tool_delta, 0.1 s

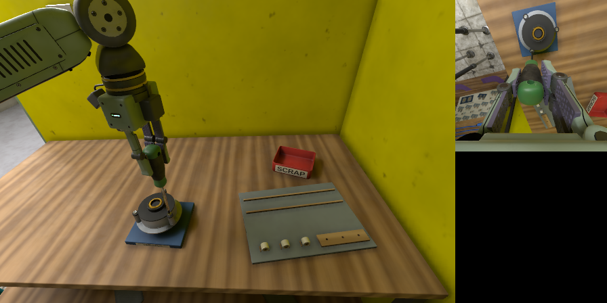R -166 260 342, 0 100 0, 30 0 95, 31. Base. Camera 511, -3 58 81, 100 6 0

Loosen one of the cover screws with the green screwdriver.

R501499497500500545491 B500500500
